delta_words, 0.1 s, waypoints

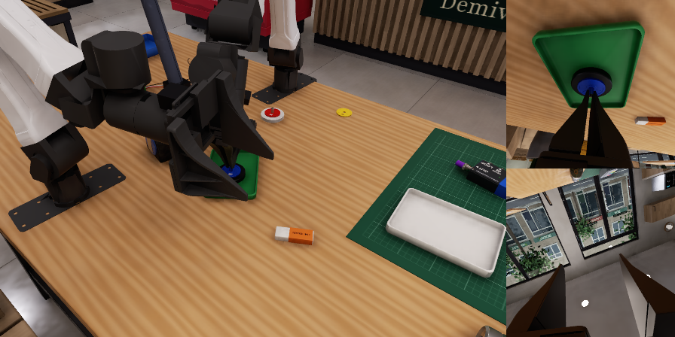R -2 299 353, 90 3 -42, 43 -8 90, 75. L -44 447 559, -12 93 -36, 93 -2 -36, 6. Camera 482, 0 64 77, 100 0 0

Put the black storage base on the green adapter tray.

R away 1 tipaway 0 L tipaway 1 open 18
